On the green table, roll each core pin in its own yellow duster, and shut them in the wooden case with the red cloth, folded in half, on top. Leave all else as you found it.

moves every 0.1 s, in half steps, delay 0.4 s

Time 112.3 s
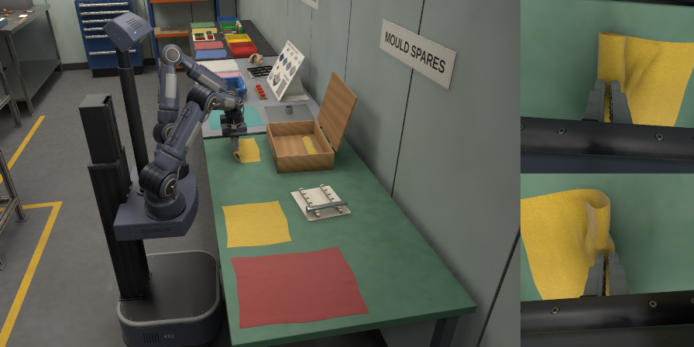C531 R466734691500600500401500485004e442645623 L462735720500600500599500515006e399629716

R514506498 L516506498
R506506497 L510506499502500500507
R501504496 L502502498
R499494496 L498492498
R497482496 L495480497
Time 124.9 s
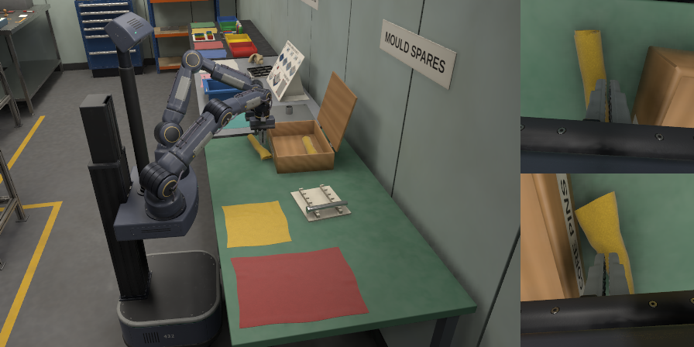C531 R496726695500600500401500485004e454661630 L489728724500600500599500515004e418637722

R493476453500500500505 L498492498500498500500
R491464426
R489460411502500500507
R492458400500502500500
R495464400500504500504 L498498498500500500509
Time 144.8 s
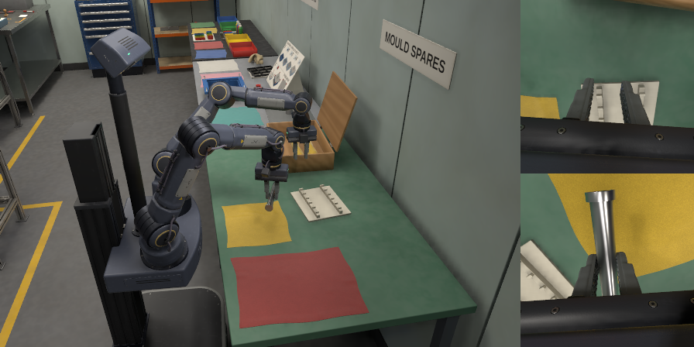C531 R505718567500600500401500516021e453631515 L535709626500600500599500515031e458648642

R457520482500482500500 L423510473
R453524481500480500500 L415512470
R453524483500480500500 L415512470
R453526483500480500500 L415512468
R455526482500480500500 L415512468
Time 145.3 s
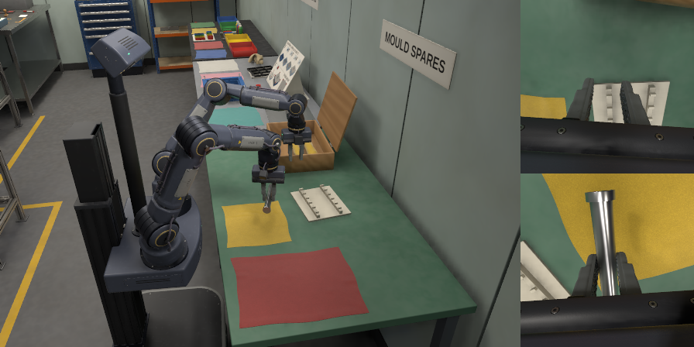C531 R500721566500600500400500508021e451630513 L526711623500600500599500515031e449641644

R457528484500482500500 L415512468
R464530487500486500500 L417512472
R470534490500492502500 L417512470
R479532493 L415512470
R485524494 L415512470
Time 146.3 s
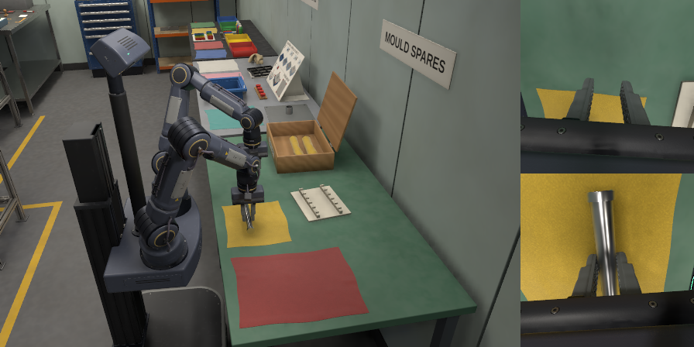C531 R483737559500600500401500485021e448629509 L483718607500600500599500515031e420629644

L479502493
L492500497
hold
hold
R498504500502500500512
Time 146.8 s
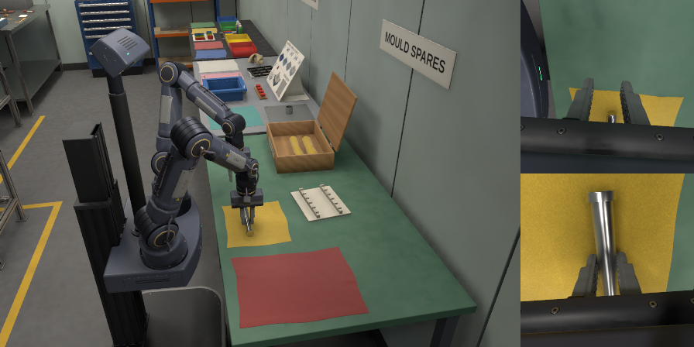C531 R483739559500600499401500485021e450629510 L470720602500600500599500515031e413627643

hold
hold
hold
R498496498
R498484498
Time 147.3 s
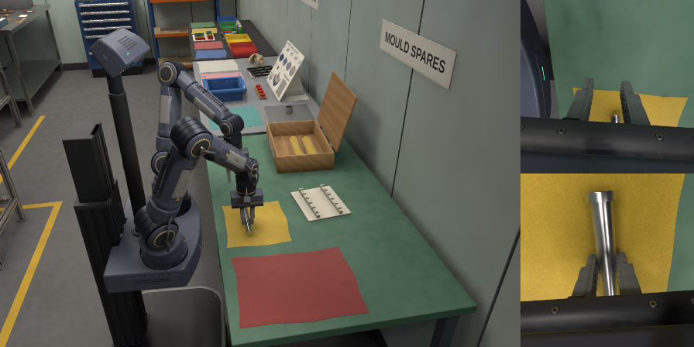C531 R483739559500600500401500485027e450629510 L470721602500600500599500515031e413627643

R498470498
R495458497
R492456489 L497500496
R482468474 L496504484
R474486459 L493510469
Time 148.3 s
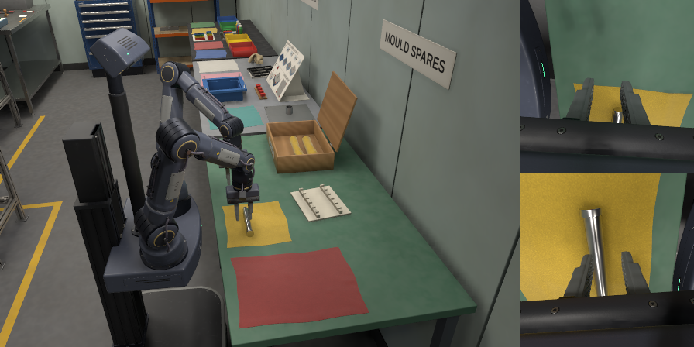C531 R478731552500600500401500485033e440627501 L469723596500600500599500515031e418628642

R485500478 L490520447
R490500487 L492516459
L494510471
L496504486
hold
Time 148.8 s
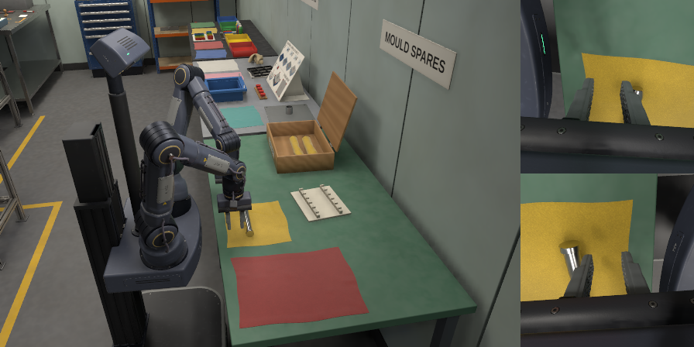C531 R473732542500600500401500485033e433626495 L467729582500600500599500515031e429629637

hold
R496512501 L497514496
R495526497 L497530492
R493536495 L499540490
R493532497 L499536490
R496524499 L497526494
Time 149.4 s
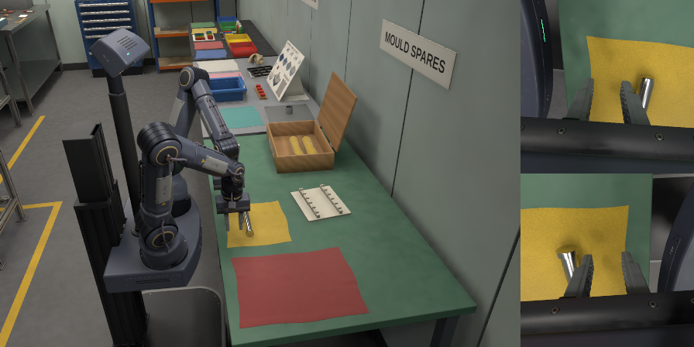C531 R472732541500600500401500485033e432626494 L466731576500600500599500515031e435630633

R498516498 L498516498
R498510500 L498510500
R498506500 L498508500
R498506500500500500497
hold
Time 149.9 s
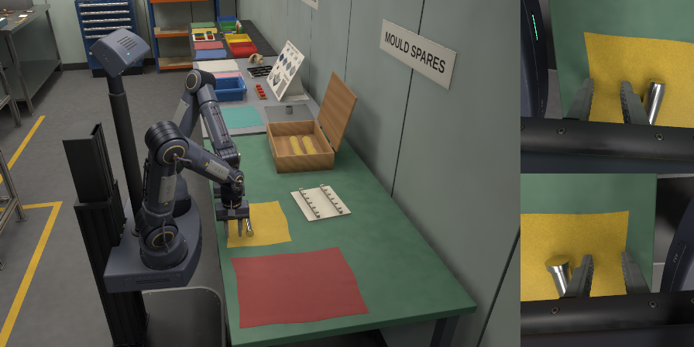C531 R471740541500600500401500485033e436626497 L466739574500600500599500515031e441632630

hold
R498506500500500500496
R498506500500500500509
hold
hold
R502504500500500500496 L502504500500500500494
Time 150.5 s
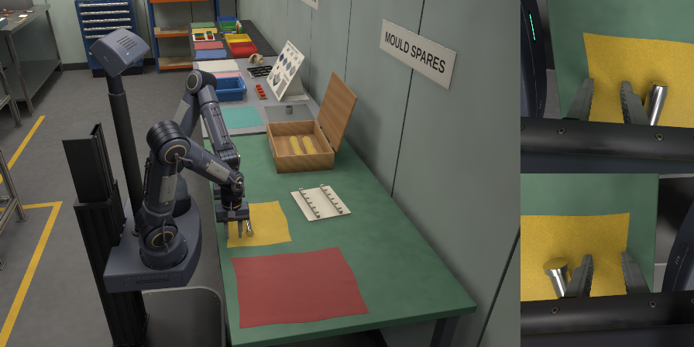C531 R471740541500600500401500485030e437626497 L466740574500600500599500515031e441632629

R504504501500500500493 L504504501
R506504501500500500493 L506504501500500500493
R508504501 L507504503500500500504
R508504501 L508504503500500500493
R506504501500500500493 L508504503
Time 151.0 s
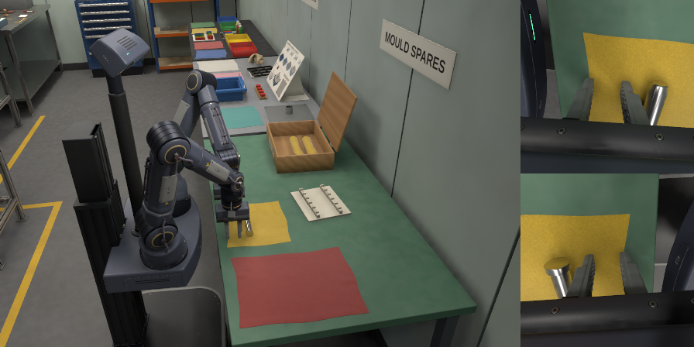C531 R471740541500600500401500485032e437626497 L466740574500600500599500515031e441632629

R506504501500500500493 L508504503
R506504501 L507504503500500500504
R506504499500500500493 L505504503500500500504
R502504500500500500493 L502504502500500500504
R502504500 L502504502
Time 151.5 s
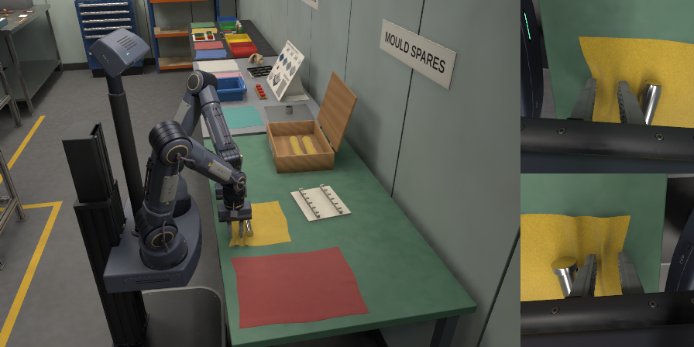C531 R474740541500600500401500485025e438627498 L468740574500600500599500515025e442633629

L500504502500500500504
R500504500500500500495 L500504502500500500504
R498504500500500500496 L498504500500500500504
hold
R498504498500500500497 L498504500500500500504
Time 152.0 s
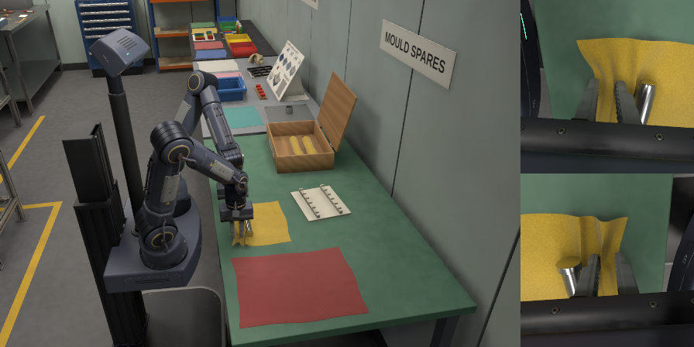C531 R475740541500600500401500485011e439627498 L469740575500600500599500515012e443633630

L498504502500500500504
L498504502500500500504
hold
R498504498500500500497
L498504500502500500504
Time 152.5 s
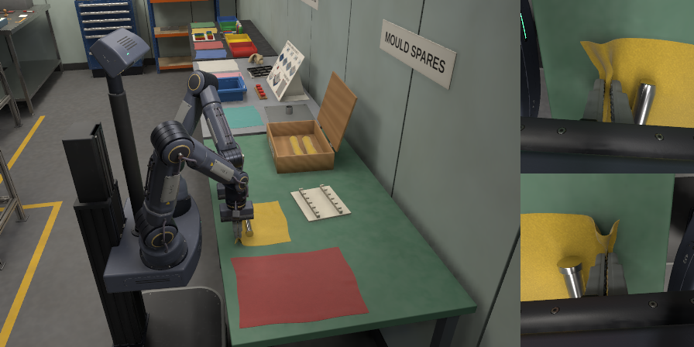C531 R475740541500600500401500485002e439627498 L469740575500600500599500515008e443633630

hold
R498504498500500500504 L500504502500500500500
hold
hold
R498502498498498500490 L500502500500500500490
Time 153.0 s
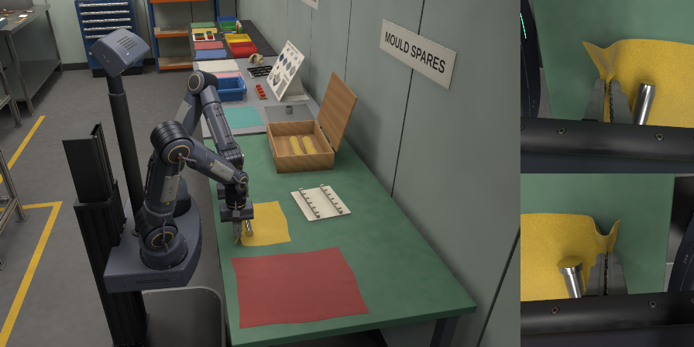C531 R475740541500600500401500485002e439627498 L469740575500600500599500515006e443633629

R500498500 L500498502
R502494500500500500500 L500494502
R502488500 L502488502
R502478500499500504500 L504478501500500502500
R504474501499500506500 L506474501499500506500
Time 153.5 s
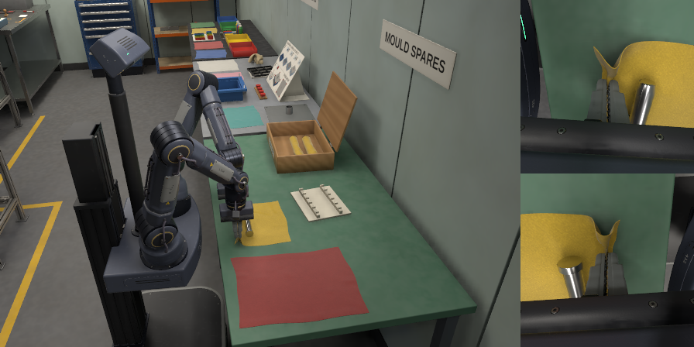C531 R475740541500600500401500485002e439627498 L470740575500600500599500515002e443633630

R504482501 L504482501
R502492500500500502500
hold
hold
hold
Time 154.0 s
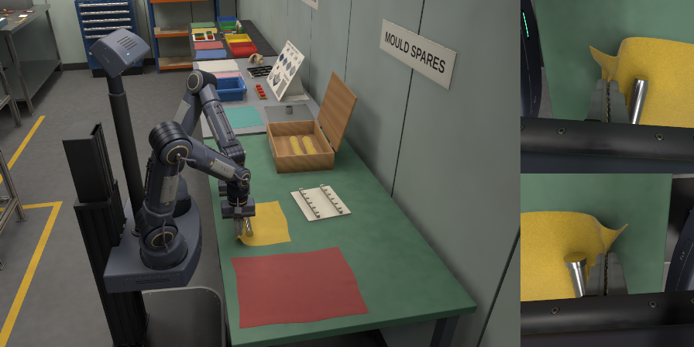C531 R476736541497600500401497485002e438627497 L471736575497600499599503515002e441633631

hold
R498502500
hold
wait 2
R506488501499500506500 L506488501499500506500
R514478502498500512500 L515478504500500512500
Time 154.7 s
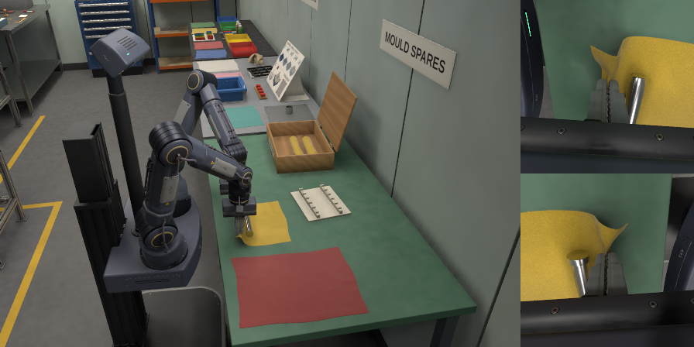C531 R476736541496600500401496485002e438627497 L471736575497600499599503515002e441633631

R523478503496500517500 L521478505498500516500
R525484503497500519500 L523482505497500519500
R525490504497500519500 L525488504497500519500
R525492504497500519500 L527494504499500518500
R527498504497500519500 L527498504499500518500
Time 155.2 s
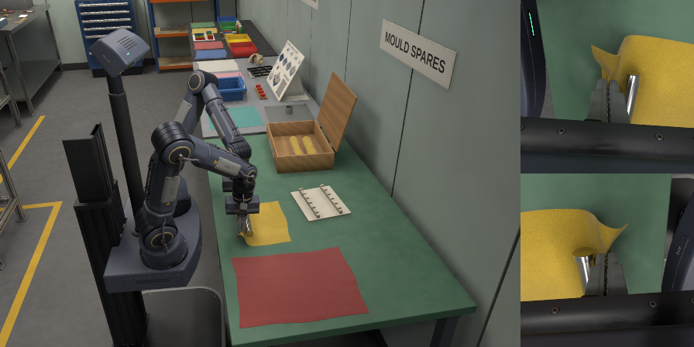C531 R479733542489599499402489485002e441628498 L474733575490599498598510515002e443634633

R527502502497500519500 L527502504497500519500
R525504503497500519500 L525504504497500521500
R523504503497500519500 L523504505497500521500e545536502
R521504503499500518500 L521504505497500519500e543536502
R521504503499500518500 L519506505497500519500
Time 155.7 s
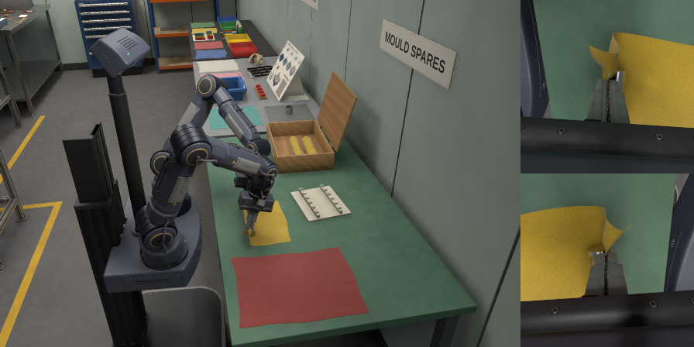C531 R486732543472596496405472485002e453632503 L481731576473596496595527514002e452640633

R521506503497500519500 L519506503499500518500
R521508503495500519500 L519508503499500518500
R516510502497500519500 L519510503499500518500
R514512502497500519500 L516514502497500519500
R512514500498500514500 L512514502498500516500
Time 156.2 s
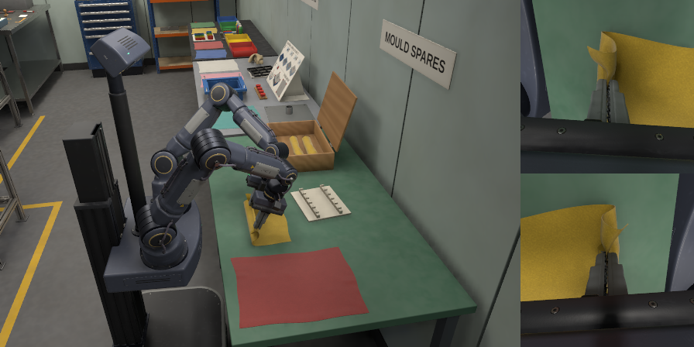C531 R492733544457590494411456486002e464638508 L487733577457590493589544514002e462648633

R508512503497500510516 L508512503498500512516
R504506501499500506500 L504506501
R502502500 L502500502
R502500500
R502498502 L500498500
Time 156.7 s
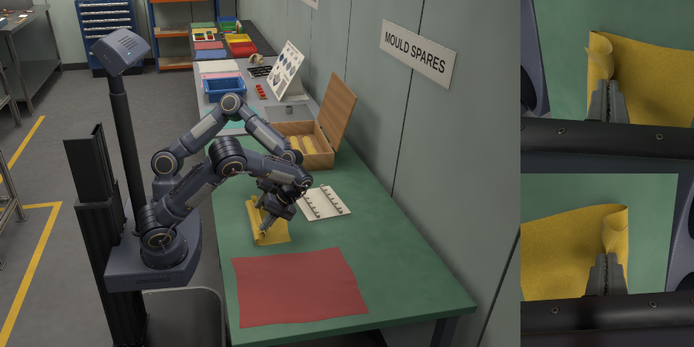C531 R497736544444583492418444488002e474646512 L491736578444582491581557513002e470657631

R505492507501500496500 L506492501501500496500
R510482513501500490500 L512484502503500492500
R516470512503500481500 L516472502503500481500
R516464510504500475494 L516464502502500473494
R502462514506500469500 L505460503503500467500
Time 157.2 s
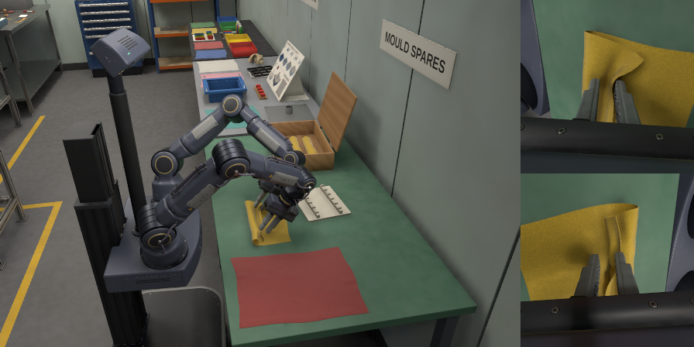C531 R498736545444582492419443488018e475647513 L493736578444582491581557512018e470657631

R491464522505500463490 L494462503505500465490
R476470516504500461500 L480470499506500461500
R468482503504500461500 L469482496506500461500
R461494494507500463500 L461496496505500463500
R459504494505500465500 L457504494505500467500
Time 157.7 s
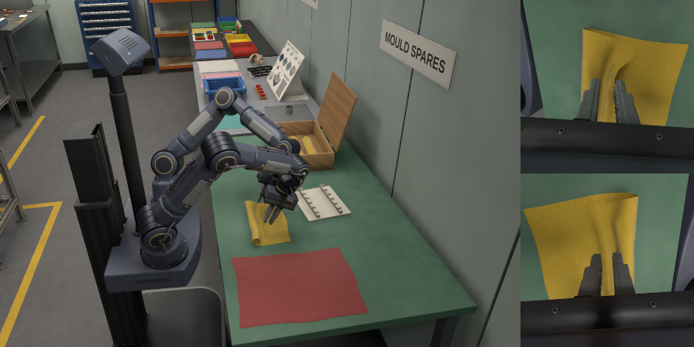C531 R500728549464593495408464486006e464638510 L495727579464593494592536514006e461647632

R463512495504500473500 L463512495504500473500
R469516496503500479500 L469514496503500479500
R481510497502500488500 L482512499502500488500
R492502499
hold
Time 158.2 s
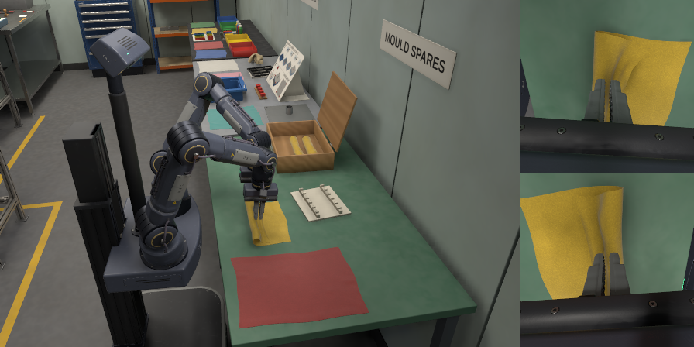C531 R492727549493600499401493485006e448629503 L487726578492600499599508515006e447636634

R498500500
R496502499 L496500499
R489512495 L489514495
R485522494 L485528492
R487526496 L487532494
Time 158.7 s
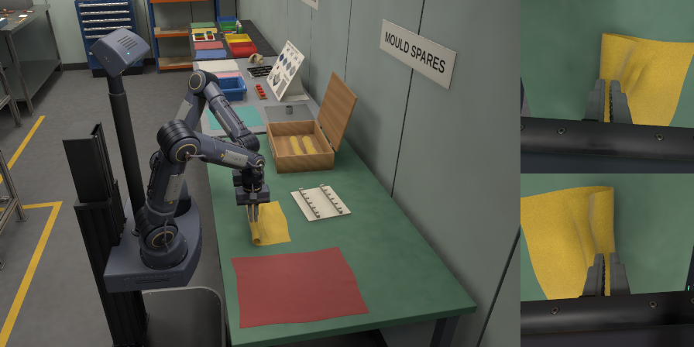C531 R489728548500600500401500485006e442627501 L484728578500600500599500515006e443633633

R494524499 L495526497
R498518500 L498518500
R500510500 L500510500
R504506499 L504506501
R510506501 L510506503
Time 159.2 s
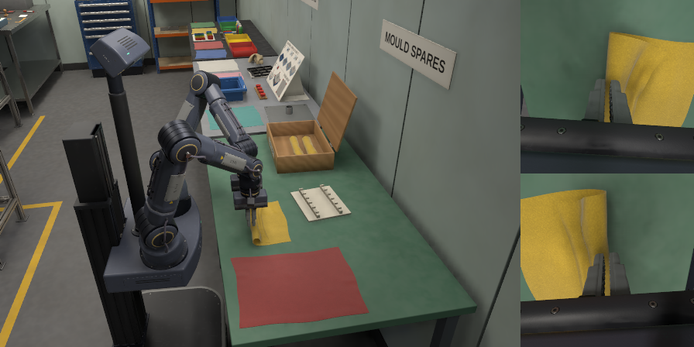C531 R486734547500600500401500485006e444628501 L482734576500600500599500515006e445634631

R519506503 L519506505
R525506503 L523506505
R527506502 L525506505
R527506502 L525506504500500500497
R525506503500500500497 L523506505
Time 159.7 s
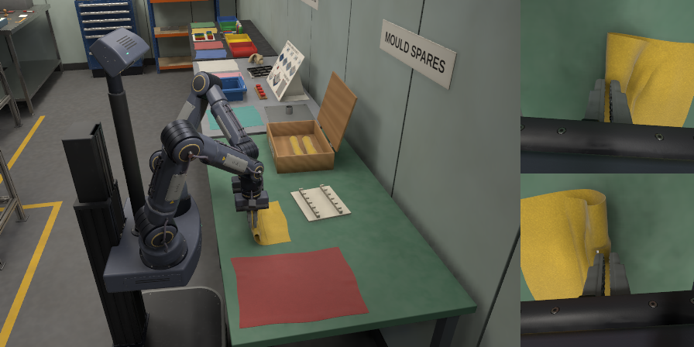C531 R488734548501600500401501485006e445628502 L484735577500600500599500515006e446635631

R523506503e514506516 L521506505
R518506501 L519506503500500500509
R514506500500500500507 L512506502
L508506501
R502504500 L504504501
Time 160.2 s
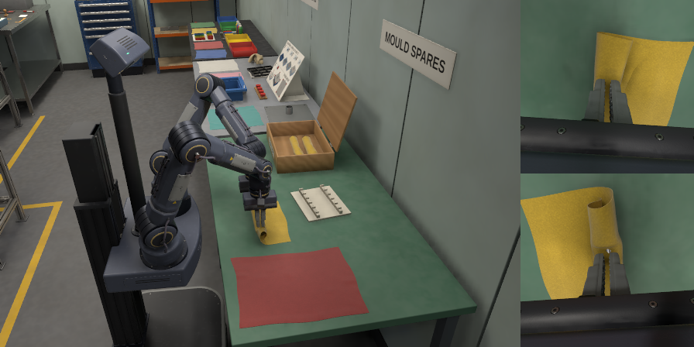C531 R496734549500600500401501485000e450630505 L491735578500600500599500515006e449637631

R498494498 L500494502
R496482499500500500500 L496482501
R488476498 L488476498
R477480497 L477480495
R471494496 L471494496
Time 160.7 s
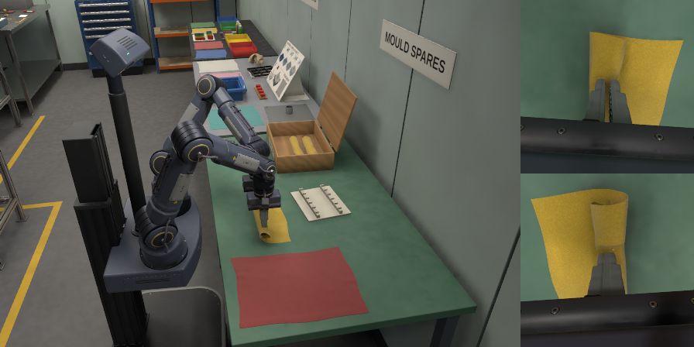C531 R498734549500600500401500485000e451630506 L493735578500600499599500515005e450638631

R473508498 L473506498
R482518499 L482518499
R492520499 L492522499
R498516500 L498516500
R500510500 L500510500
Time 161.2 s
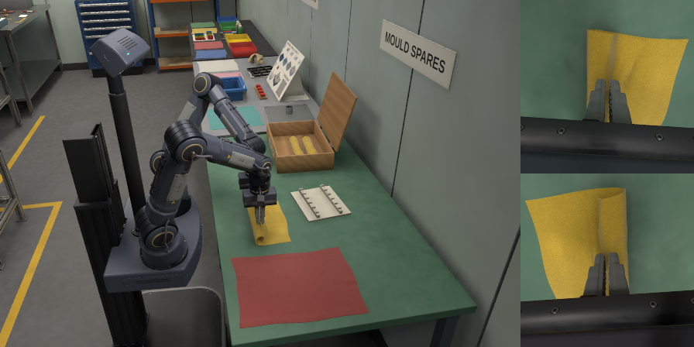C531 R493731548500600500401500485004e446629503 L488732577500600500599500515005e446635632

R504506501 L504506501
R512506502 L510506503
R521506503 L519506503
R525506503 L523506505
R525506503 L523506505
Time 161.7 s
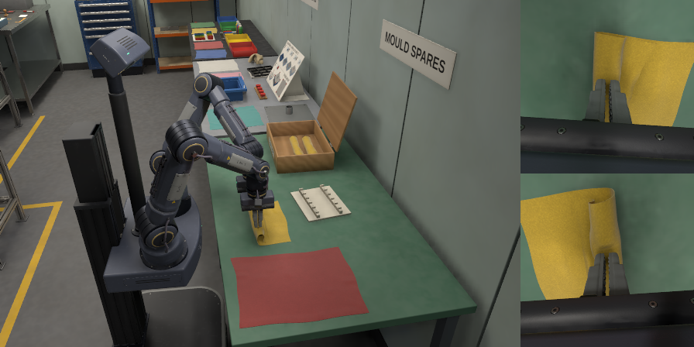C531 R492734548501600500401501485004e447629504 L487735577500600500599500515005e447636631

R525506503 L525506505
R525506503 L525506505
R525506503 L523506505
R520506501 L519506503
R514504502 L513506504
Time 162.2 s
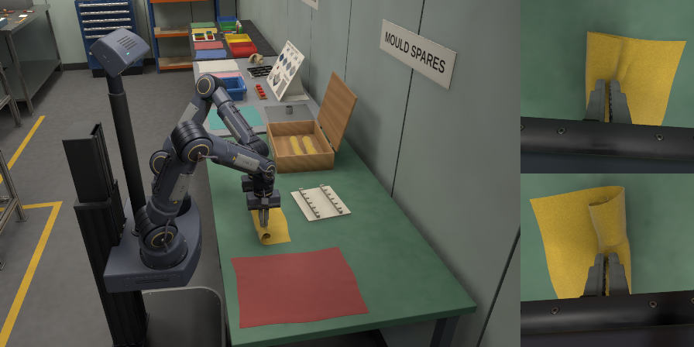C531 R498734549500600500401500485004e451630506 L493735578500600499599500515005e450637631

R506498501 L506498501
hold
hold
hold
hold
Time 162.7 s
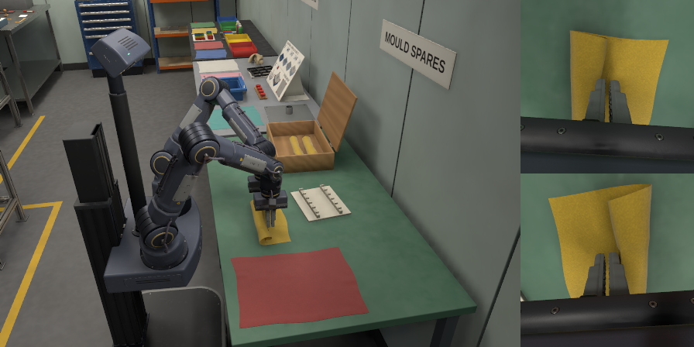C531 R504735550500600500401500485004e454632507 L498736579500600500599500515005e453639631

hold
hold
hold
R498498500 L500498500
R498486500 L500486500
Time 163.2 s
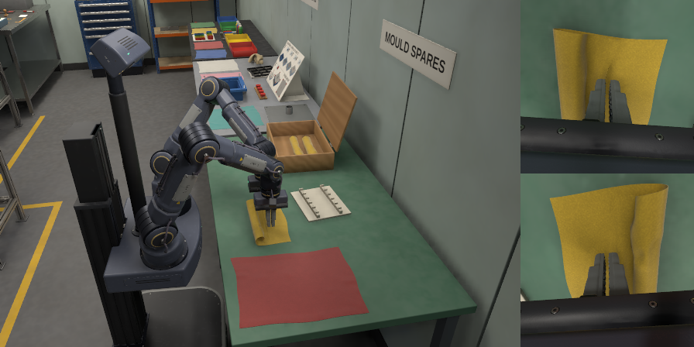C531 R504735550500600500401500485004e454632507 L498736579500600500599500515005e453639631

R496476501 L496476501
R488474500 L488474498
R477482497 L477482497
R471496496 L471496496
R473508496 L473508496
R481516497 L481518497
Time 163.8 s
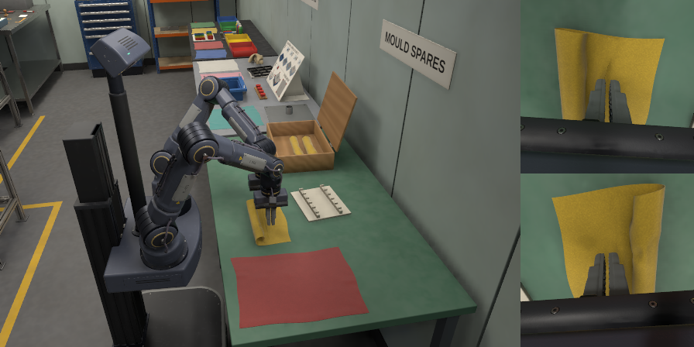C531 R503732550500600500401500485004e452631506 L498732579500600500599500515005e451638631

R492520499 L494520499
R498518500 L498516500
R500510500 L500510502
R506502501 L504504501
R512500502 L510502503
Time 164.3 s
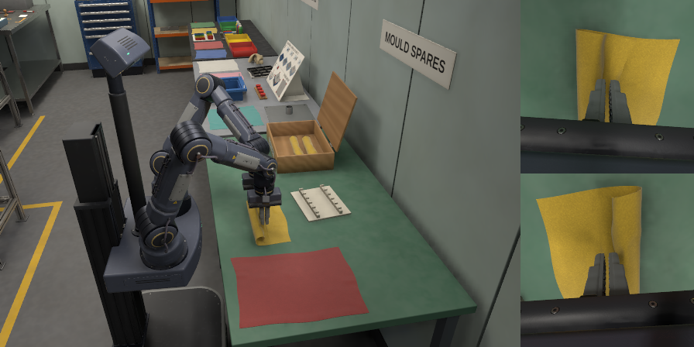C531 R498733549500600500401500485004e450630505 L492733578500600500599500515005e449637631

R519500503 L519500503
R523500505 L523498505
R525500504 L525498504
R527498504 L525498503
R525498503 L523498503
